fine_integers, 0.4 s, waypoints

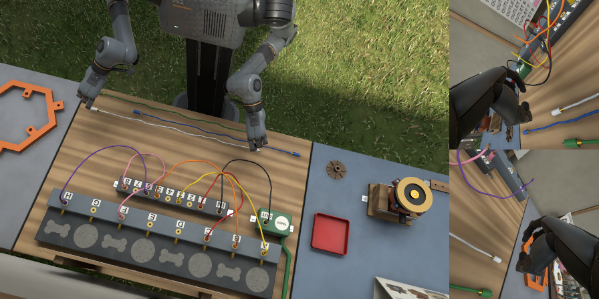R 346 -349 122, -1 -40 -92, 99 -16 6, 12, tips 18 27 108, 26 66 109, 6 44 75, -13 41 67. L 354 284 118, 4 40 -91, -97 -20 -12, 11, tips 18 -28 107, 26 -66 109, 6 -44 75, -13 -40 67. Base. Camera 877 175 1236, -38 0 -92, -22 97 9
34567,-34873,12158,21480,18147,-3864,1151,1766,2669,10777,2567,6559,10865,560,4381,7498,-1314,4074,6717,35429,28399,11806,-21704,17320,3237,1080,1783,-2751,10738,2566,-6574,10921,560,-4388,7484,-1311,-4024,6659,0,0,0

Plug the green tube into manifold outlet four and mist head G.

25809,-38346,4158,20140,15372,-5600,1139,1763,2687,10770,2565,6531,10944,560,4381,7508,-1329,4091,6690,27184,28150,4287,-19954,15607,5063,1075,1775,-2747,10738,2593,-6501,10928,560,-4416,7403,-1324,-4022,6669,-1,-2,-1
